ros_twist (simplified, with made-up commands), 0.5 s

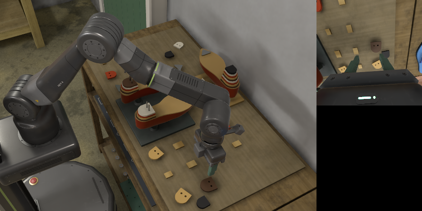R 502 -454 969, 0 1 -100, -7 -100 -1, 61. Base. Camera 106 -908 1919, 29 59 -76, 90 -44 0

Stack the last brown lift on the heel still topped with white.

twist: {linear: {x: 0.011, y: -0.055, z: -0.116}, angular: {x: 0.00, y: 0.00, z: -0.01}}
gripper: {position: 0.061}
cmd_vel: {linear: {x: 0.000, y: 0.000}, angular: {z: 0.000}}
